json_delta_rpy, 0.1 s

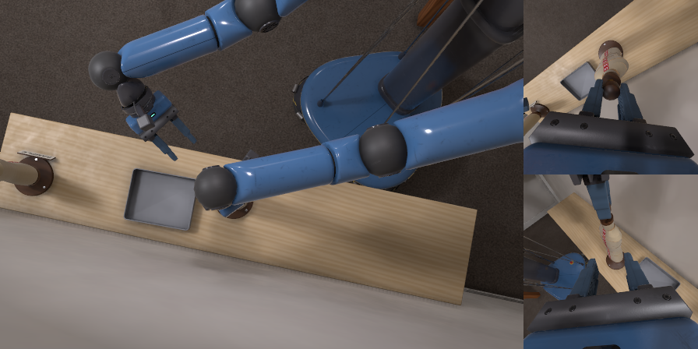R 652 -191 344, -6 76 -65, 100 8 0, 45. L 641 -48 333, 0 0 -100, 5 100 0, 28. Base. Camera 608 40 1389, -5 -7 -100, -78 62 0

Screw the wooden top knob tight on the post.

{"left": {"position": {"x": 0.4, "y": 0.2, "z": -0.1}, "rotation": {"roll": 0.0, "pitch": -0.1, "yaw": -11.9}, "grip": 0.00}}
